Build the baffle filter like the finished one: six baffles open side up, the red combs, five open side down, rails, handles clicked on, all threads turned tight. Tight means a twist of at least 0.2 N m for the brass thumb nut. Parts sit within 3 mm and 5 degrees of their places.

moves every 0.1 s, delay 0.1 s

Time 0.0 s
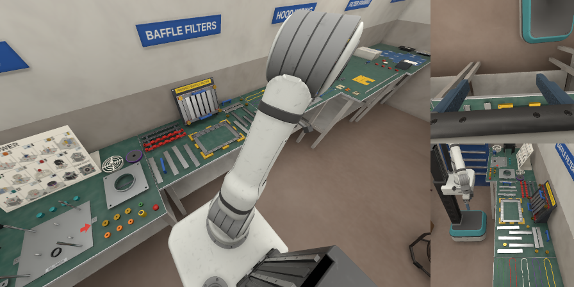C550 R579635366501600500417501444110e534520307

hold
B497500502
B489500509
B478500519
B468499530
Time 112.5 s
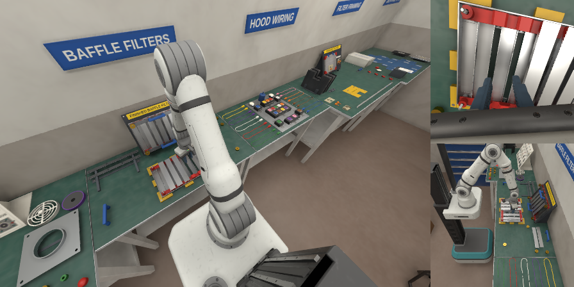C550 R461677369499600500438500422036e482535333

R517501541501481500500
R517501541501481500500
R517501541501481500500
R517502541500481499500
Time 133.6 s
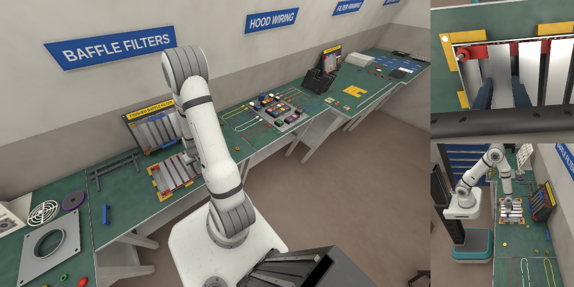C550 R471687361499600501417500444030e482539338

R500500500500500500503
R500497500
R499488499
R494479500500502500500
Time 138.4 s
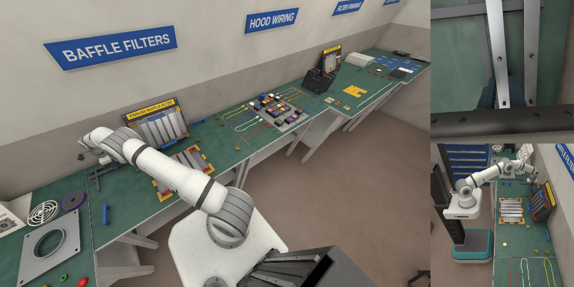C550 R350688362500600500445500584020e425591324

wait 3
R500491500
R502482497
R511477483
R522479468
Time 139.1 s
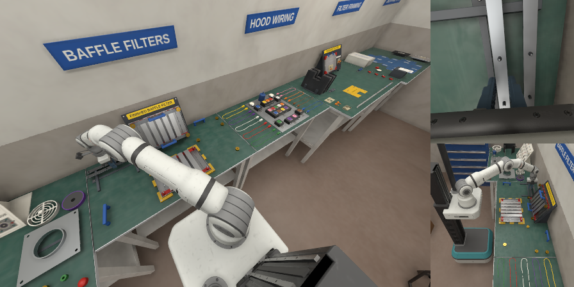C550 R350684361500600500445500584019e425589323

R531485459
R536490459
R543493468
R550493480500500499500
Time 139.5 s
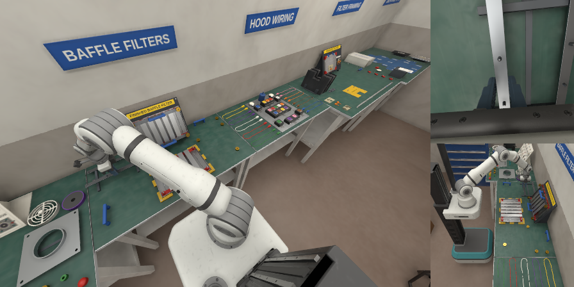C550 R363679345499600500445500583019e431567316

R554493496
R555493509
R554494517
R553494520500500500500
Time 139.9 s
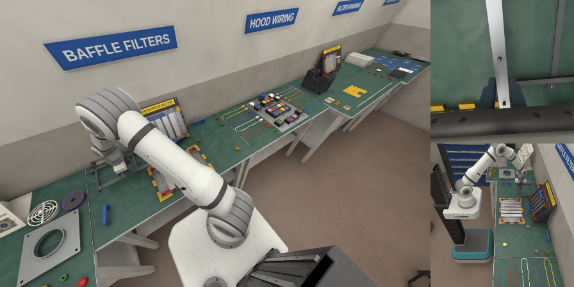C550 R386676344500600500445500583019e441552314

R552494521
R552494521
R552494521
R549494520
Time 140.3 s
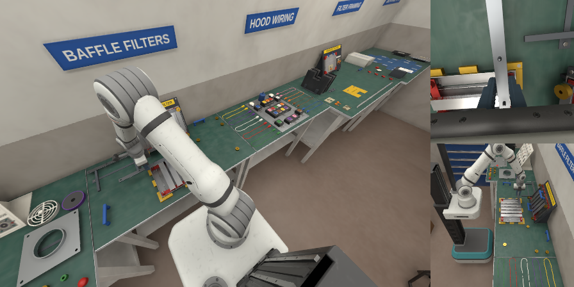C550 R408674353499600500445500583019e453543319

R539495516
R526497511
R513499505
hold
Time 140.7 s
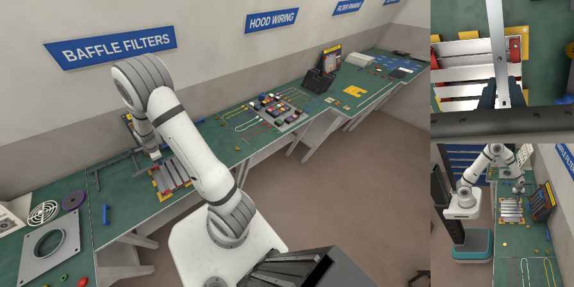C550 R423673359500600500445500583019e462539323

R500499500
hold
R500499501
R503500505
R508501511
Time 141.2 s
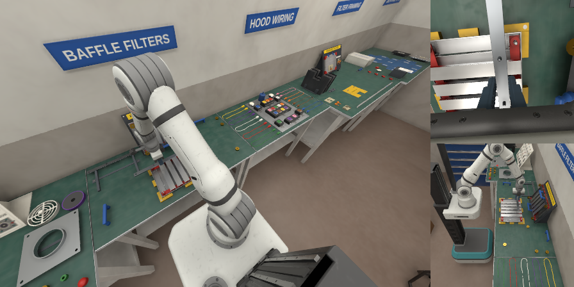C550 R423673359500600500445500583019e463538323

R516503521
R522504529
R525506533
R523509530
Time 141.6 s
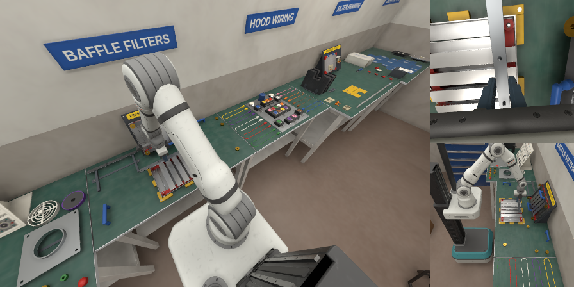C550 R429674367500600500445500583019e466540328

R516512520
R507512509
R502508502
R500502500
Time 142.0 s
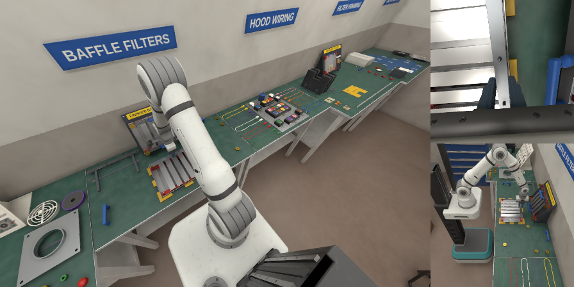C550 R436679376500600500445500583019e468543335

hold
hold
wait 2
R500502499
R500504500
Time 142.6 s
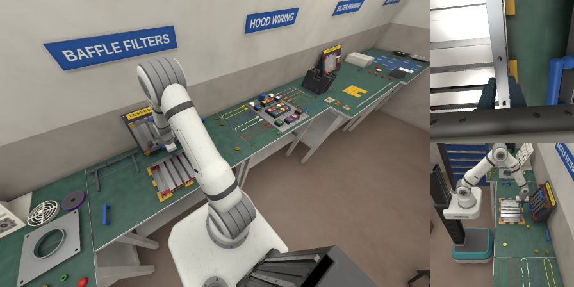C550 R436680376500600500445500583019e468544335

R500505500
R500505500
R501505500
R500505500
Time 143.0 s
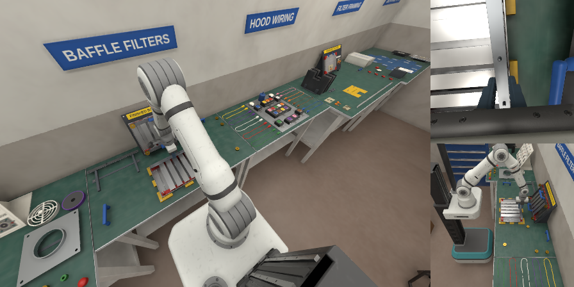C550 R436682376500600500445500583019e467545336

R500505500
R500505499
hold
R501501500
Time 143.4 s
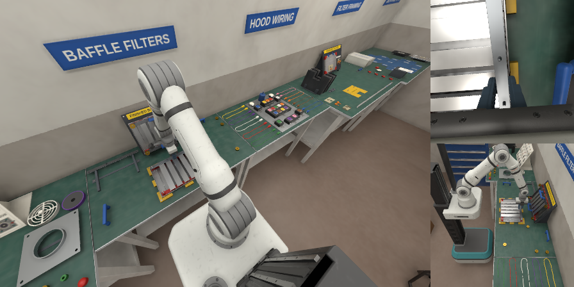C550 R436684376500600500445500583019e466547338

hold
R500499500
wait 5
R500499500500500500510
R500500500500500500504
